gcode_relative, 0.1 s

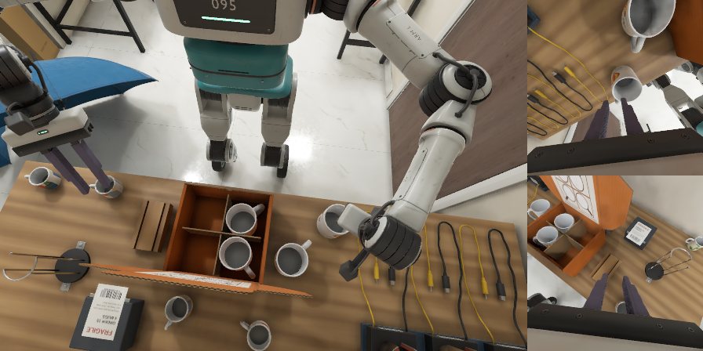R 483 -268 1000, 45 22 -87, 45 -89 0, 35. L 487 355 923, -31 15 -94, -45 -89 0, 28. Base. Camera 629 123 1559, -35 -2 -94, -11 99 2

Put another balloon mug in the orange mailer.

T2 G91 G1 X0.4 Y-0.4 Z-3.1
